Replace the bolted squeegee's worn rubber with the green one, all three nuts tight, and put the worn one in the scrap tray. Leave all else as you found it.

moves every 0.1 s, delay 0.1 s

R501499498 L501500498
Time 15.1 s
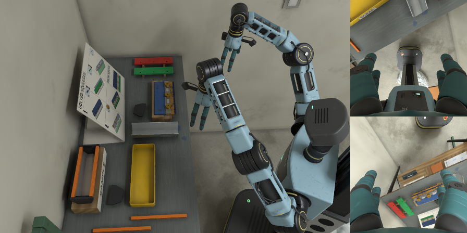C552 R560709495500600499459499409112t519434631i519566631m481566631r481434631e626690479 L526710418500600500541500591111t519566631i519434631m481434631r481566631e558691359

R501498498 L501498498
R501495498e498496500 L501495498e500497502
R501490498e498491500 L501490498e499491501
R501484498e498484500 L501485498e499484500
R501478498e498479500 L501479498e499479501
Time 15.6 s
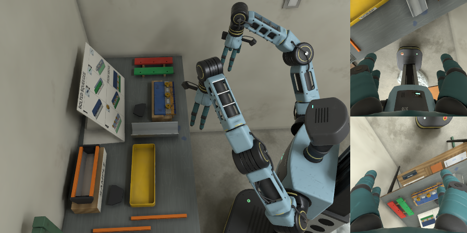C552 R560707495500600499459499409112t519434631i519566631m481566631r481434631e626688479 L526708418500600500541500591111t519566631i519434631m481434631r481566631e558689359

R501472499e497475499 L501473498e500477503
R500467499e495472497 L501468498e504475507
R500466499e495471496 L501467499e506474509
R500467498e495471497 L501467499e506473507
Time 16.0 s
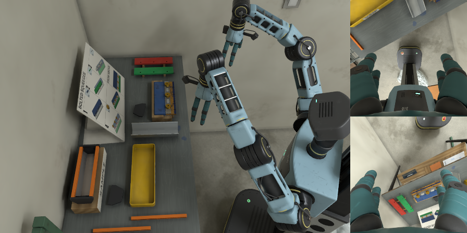C552 R560698495500600499459499409112t519434631i519566631m481566631r481434631e625679478 L526699418500600500541500591111t519566631i519434631m481434631r481566631e559681360

R501469498e498471499 L501469498e502472503
R501471498e499472500 L501471498e499472501
R501471498e499472500 L501472498e498473500
R501471498e498472500 L501472498e499473501
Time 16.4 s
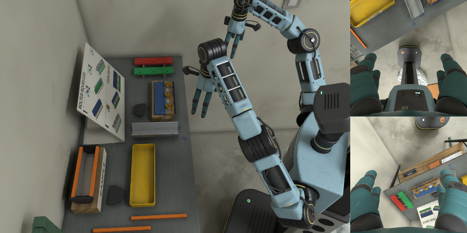C552 R560688495500600499459499409112t519434631i519566631m481566631r481434631e625669478 L526689418500600500541500591111t519566631i519434631m481434631r481566631e560671361

R501470499e498472499 L501471498e501473502
R501472499e498472500 L501472498e499473501
R501471499e498472499 L501471498e499473501
R501471498e498472499 L501471498e499473501
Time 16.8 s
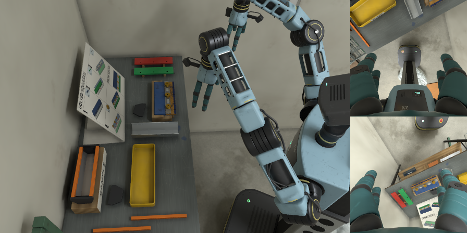C552 R560679495500600499459499409112t519434631i519566631m481566631r481434631e625660478 L526680418500600500541500591111t519566631i519434631m481434631r481566631e560662361

R501469498e497472499 L501470498e501473502
R501469498e497472499 L501470498e501473503
R501470498e497472500 L501470498e500473502
R501471498e498471500 L501471498e499473501
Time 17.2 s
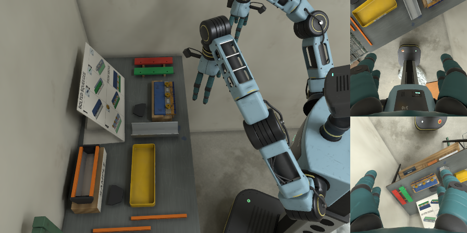C552 R560669495500600499459499409112t519434631i519566631m481566631r481434631e625650478 L526670418500600500541500591111t519566631i519434631m481434631r481566631e560652361

R501471498e498472500 L501471498e499473501
R501471498e498471499 L501472498e498473500
R501471498e498472499 L501472498e498473501
R501470498e498472499 L501471498e499473501
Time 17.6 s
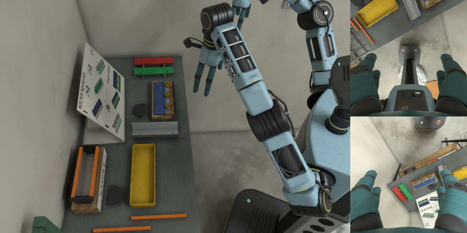C552 R560660495500600499459499409112t519434631i519566631m481566631r481434631e625641478 L526660418500600500541500591111t519566631i519434631m481434631r481566631e560642361

R501470498e497472499 L501470497e500472502
R501470498e498472499 L501471497e500473501
R501472498e498473500 L501473498e498474500
R501476498e500473502 L501476498e493475496
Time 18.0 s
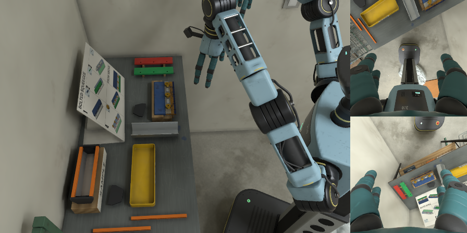C552 R560650495500600499459499409112t519434631i519566631m481566631r481434631e625631478 L526651418500600500541500591111t519566631i519434631m481434631r481566631e560633361

R500481498e501477503 L501481498e493476494
R500487498e500484502 L501486498e495483495
R501492498
hold
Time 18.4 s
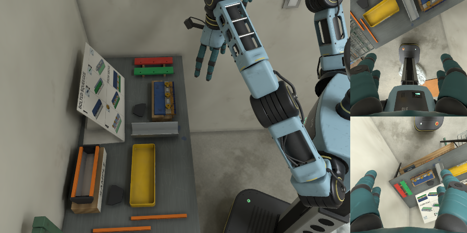C552 R559644495500600499459499409112t519434631i519566631m481566631r481434631e626625479 L526645418500600500541500591111t519566631i519434631m481434631r481566631e558626359

L501499497
hold
hold
hold
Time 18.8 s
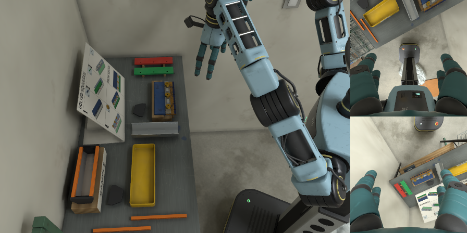C552 R560644495500600499459499409112t519434631i519566631m481566631r481434631e626625479 L526645418500600500541500591111t519566631i519434631m481434631r481566631e558626359

hold
B505496506
B513489517
R499500500 B523480529
B532473540
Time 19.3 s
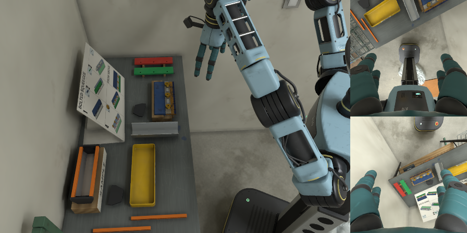C552 R555643495499600500462499408112t519434631i519566631m481566631r481434631e618625484 L524644417500600500538500593111t519566631i519434631m481434631r481566631e556626361

B540468550
B547463557
B551460562
B553459565
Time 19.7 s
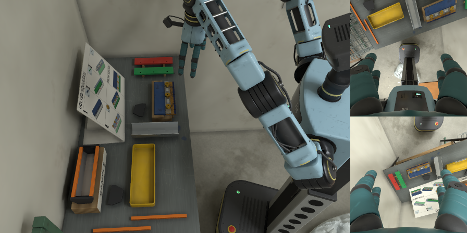C552 R526644503500600499476499403112t519434631i519566631m481566631r481434631e589625501 L506645421500600500524500597111t519566631i519434631m481434631r481566631e547627370

B552459565
B550460562
B546463557
B541468550
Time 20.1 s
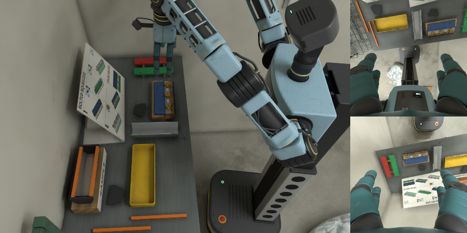C552 R491644504500600499494499400112t519434631i519566631m481566631r481434631e554625514 L486645420500600500506500600111t519566631i519434631m481434631r481566631e537626376

B533474541
B524481530
B514488518
hold
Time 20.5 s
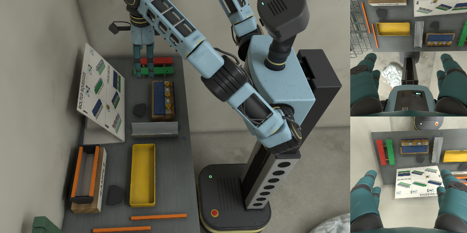C552 R469644502500600499505499400112t519434631i519566631m481566631r481434631e536625518 L474645418501600500495500600111t519566631i519434631m481434631r481566631e531626379

hold
hold
hold
L498502500
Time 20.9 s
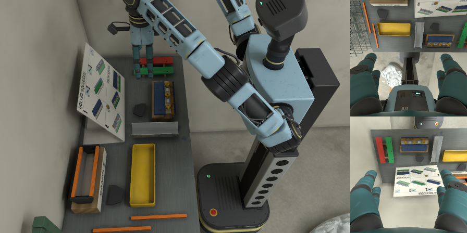C552 R470643501500600499505499400112t519434631i519566631m481566631r481434631e535625518 L475644417500600500494500600111t519566631i519434631m481434631r481566631e530626379

hold
hold
hold
hold
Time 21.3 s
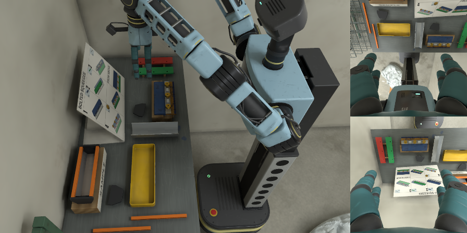C552 R468644502500600499505499400112t519434631i519566631m481566631r481434631e535625518 L474645418500600500494500600111t519566631i519434631m481434631r481566631e530626380

hold
hold
hold
hold
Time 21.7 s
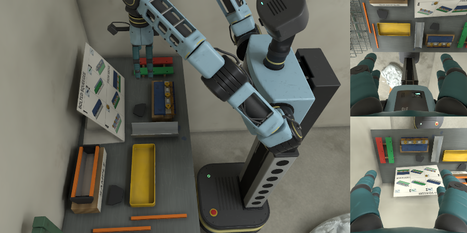C552 R469644502500600499505499400112t519434631i519566631m481566631r481434631e535625518 L474644418500600500494500600111t519566631i519434631m481434631r481566631e530626380

R504514499t500509500i500491500m500491500r500509500
R506530498500500501500t500512500i500488500m500488500r500512500
R509551499500500502500t500511500i500489500m500489500r500511500
R510565500t500511499i500490499m500490499r500510499e514522538
